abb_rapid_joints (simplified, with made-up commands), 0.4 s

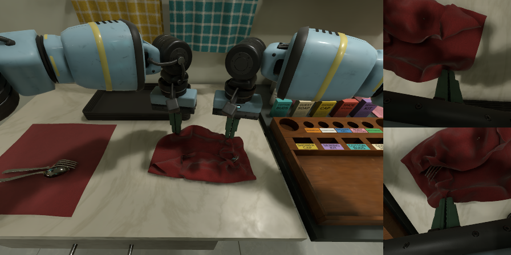R joints 134 25 -99 87 103 -88 73, 551 -110 859, -7 1 -100, 20 98 -1, 2. L joints 137 12 -106 74 -70 84 -131, 571 45 859, -8 0 -100, 16 99 -1, 2. Torso joints 301. Base. Head 0 45. Camera 227 0 1204, 71 0 -71, 0 -100 0
T_ROB_R: MoveAbsJ [133.6,25.0,-98.8,87.1,102.9,-87.5,72.7], v10, fine, tool0;
T_ROB_R: g_MoveTo 1.8;
T_ROB_L: MoveAbsJ [137.4,11.7,-106.1,74.1,-69.8,83.7,-130.6], v10, fine, tool0;
T_ROB_L: g_MoveTo 1.7;
Set_torso [301.1];
Set_base [0.0,0.0,0.0];
Set_head [0.1,44.9];

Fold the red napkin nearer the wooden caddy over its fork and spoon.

T_ROB_R: MoveAbsJ [135.7,27.1,-98.7,94.0,106.6,-88.4,75.3], v100, fine, tool0;
T_ROB_R: g_MoveTo 0.0;
T_ROB_L: MoveAbsJ [139.8,15.1,-105.4,84.2,-67.5,84.3,-122.8], v150, fine, tool0;
T_ROB_L: g_MoveTo 0.0;
Set_torso [296.2];
Set_base [0.0,-0.1,0.0];
